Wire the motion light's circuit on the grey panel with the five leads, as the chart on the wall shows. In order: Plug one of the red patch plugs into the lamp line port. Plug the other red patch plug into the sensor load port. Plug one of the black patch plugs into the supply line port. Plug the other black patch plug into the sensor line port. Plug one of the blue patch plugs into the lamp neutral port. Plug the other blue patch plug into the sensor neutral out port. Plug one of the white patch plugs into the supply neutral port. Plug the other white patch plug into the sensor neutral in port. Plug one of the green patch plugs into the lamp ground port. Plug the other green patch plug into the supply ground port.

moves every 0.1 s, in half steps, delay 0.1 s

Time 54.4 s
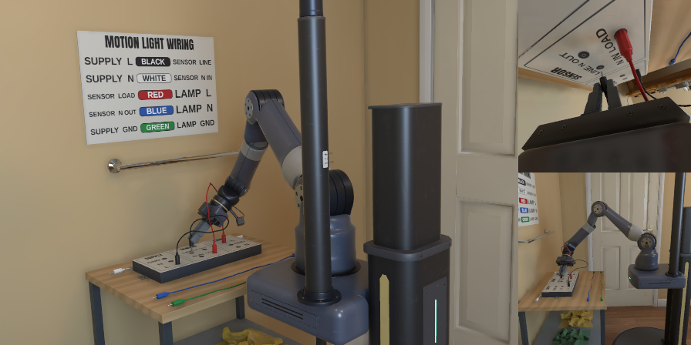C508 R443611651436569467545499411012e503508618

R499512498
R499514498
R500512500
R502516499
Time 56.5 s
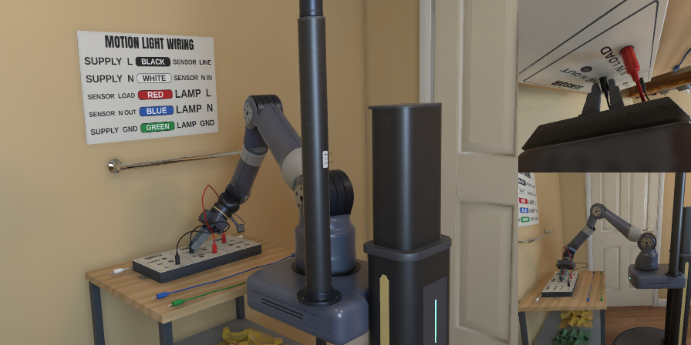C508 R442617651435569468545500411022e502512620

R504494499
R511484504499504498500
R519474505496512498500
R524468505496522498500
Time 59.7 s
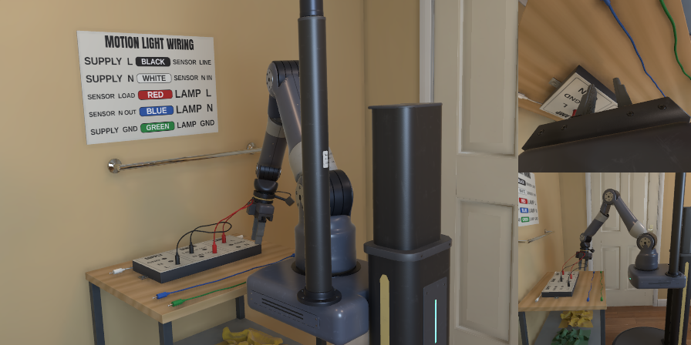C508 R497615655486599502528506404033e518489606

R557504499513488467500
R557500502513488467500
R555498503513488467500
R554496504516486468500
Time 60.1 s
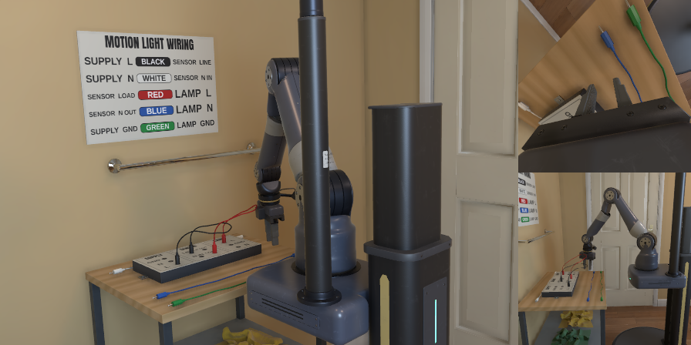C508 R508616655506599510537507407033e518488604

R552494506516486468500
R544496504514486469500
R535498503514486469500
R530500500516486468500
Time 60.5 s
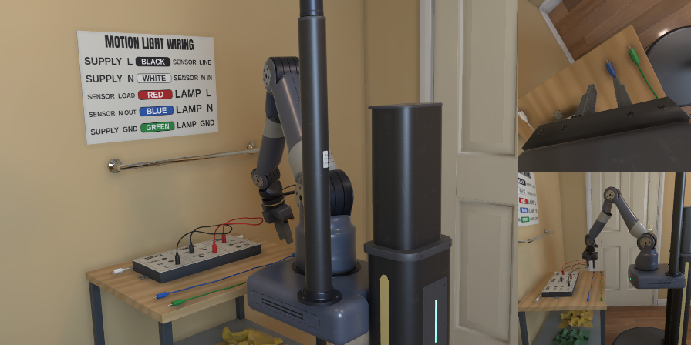C508 R520616657530592524549507413033e515488603

R524502499514488469500
R519506498513488470500
R514508499512488473500
R510512497510490477500
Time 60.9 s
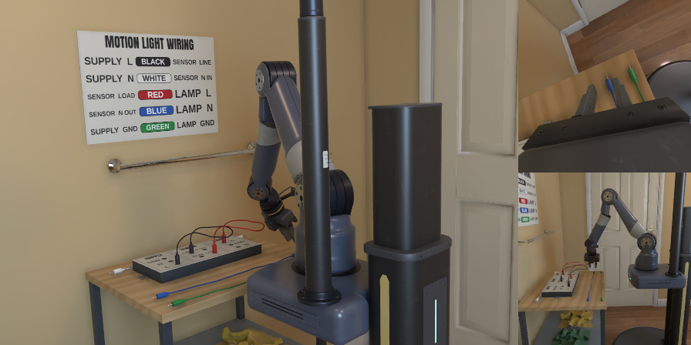C508 R524616657545582535557503418033e510491605

R508514497508494484500
R505516496506496491500
R503514498504498495500
R502508499
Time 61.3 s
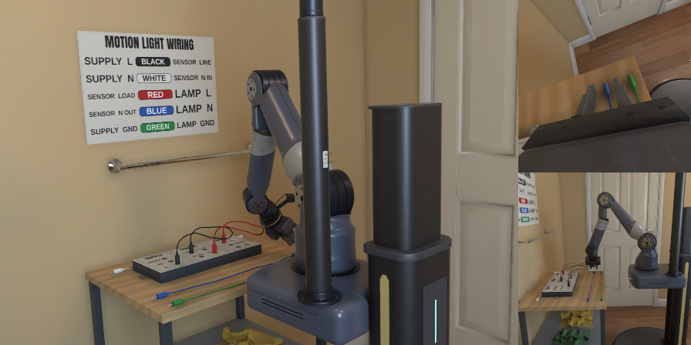C508 R526620656553573542562500422033e505496608

hold
hold
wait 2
R500510500
R497520500500498500489
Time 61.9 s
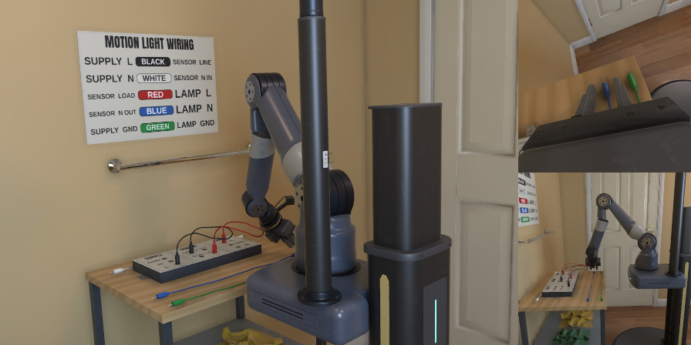C508 R526621656554573543562500422033e504497609

R497524500
R497524500
R500518500
R500512500
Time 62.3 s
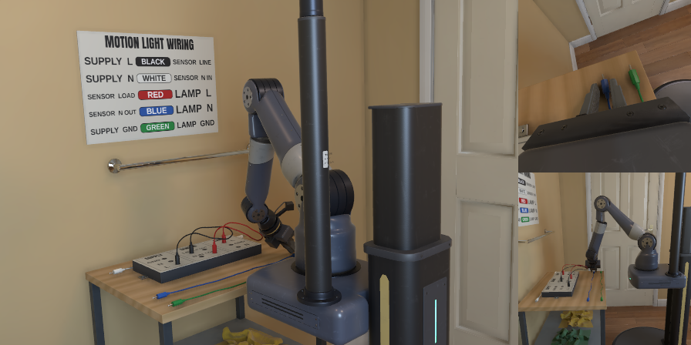C508 R525626656553573543563500422022e502501612

hold
hold
R502500499498500501478
hold
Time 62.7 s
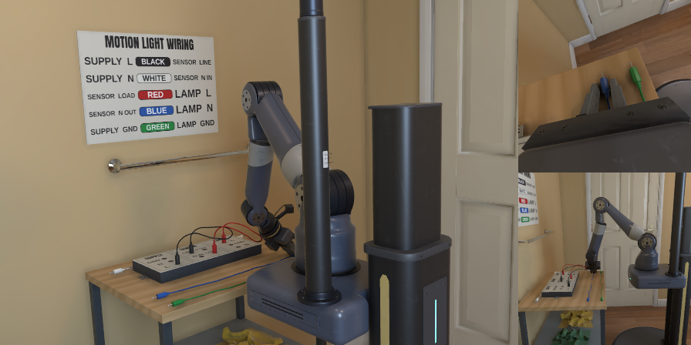C508 R525627656554572543563500422023e502503613

R502500499
hold
hold
hold
R502480499
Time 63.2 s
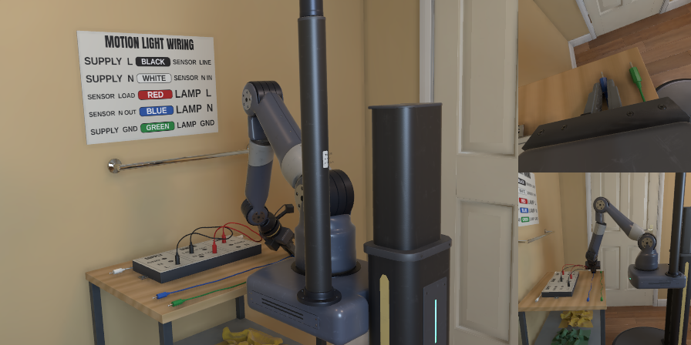C508 R525627656553573543563500422013e502502613

R500458500498500501500
R497440500492500509500
R493430500485502519500
R486430501479502526500
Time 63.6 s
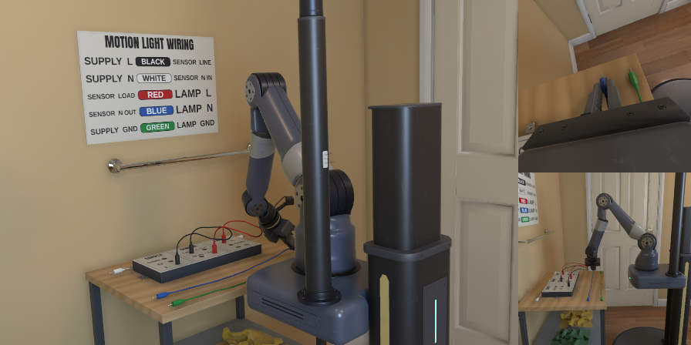C508 R524619656551576541563500422013e506495608

R477432503477502530500
R470442503477502530500
R462448504477502530500
R456452506476502531500
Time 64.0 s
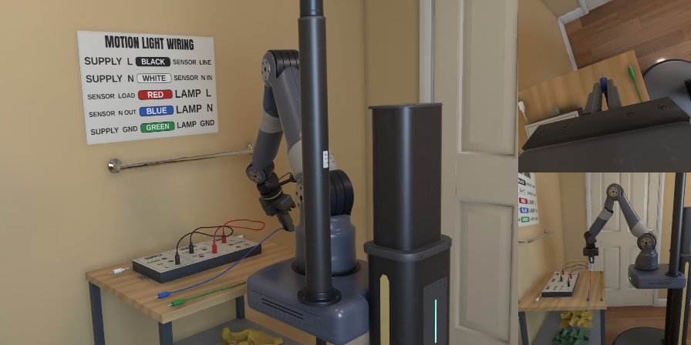C508 R520605657534590527561500421013e516483596

R451458505476500531500
R448460504476500531500
R445462504477502530500
R444464505477502530500
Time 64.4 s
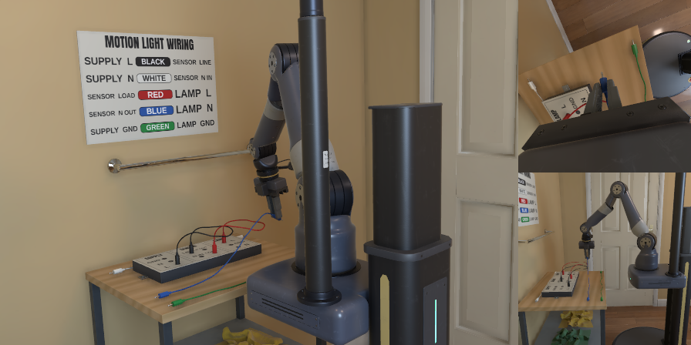C508 R510595658513599510561500420013e520480593

R444468505476502531500
R445472504476502531500
R445476504479502531500
R448484504479502531500
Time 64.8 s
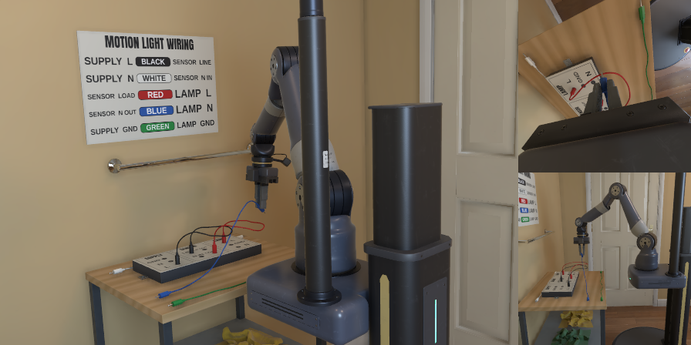C508 R495587660487599491559500419013e521483598

R452490504479502531500
R455500504479502531500
R461510505479502531500
R468524504479502531500
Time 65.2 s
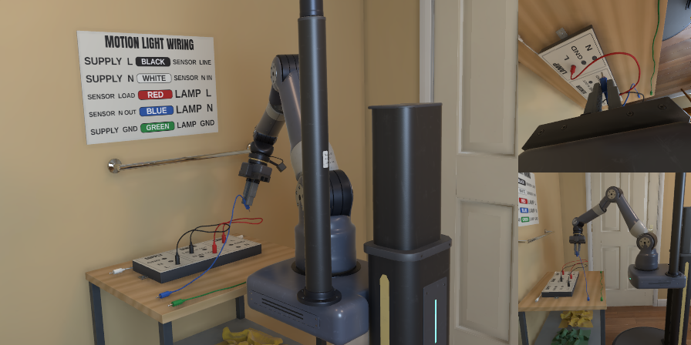C508 R486586661467592478558501419013e521487604

R472536503479502531500
R480550503479504529500
R487562503482502526500
R496562501487502520500
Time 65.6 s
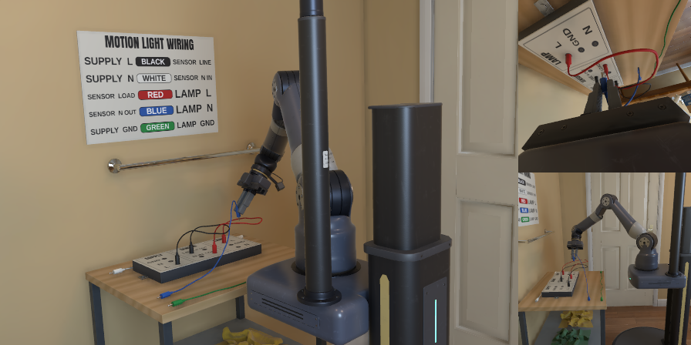C508 R480594662447577464556501417013e522498616

R499558498491502512500
R499550498
R500540500
R502528499
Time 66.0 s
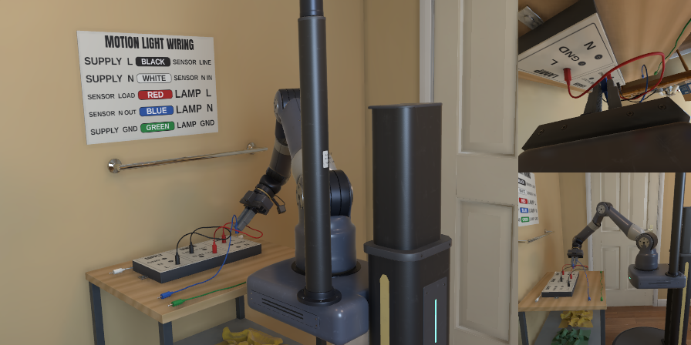C508 R479607662439568460556501417013e523509625

R500518497
hold
R502500499
hold
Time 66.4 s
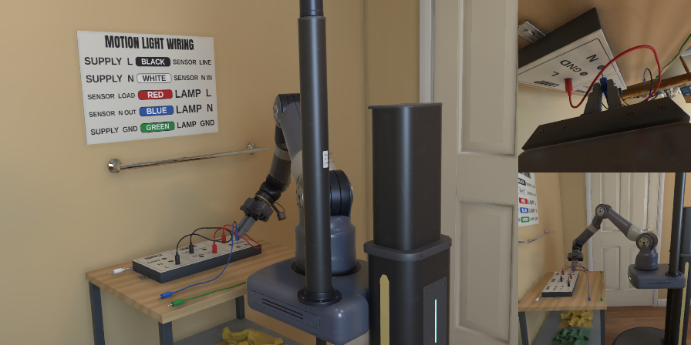C508 R479611662439569460556501417013e522512627

hold
hold
R502504499
R503510498498500501500
R503514498
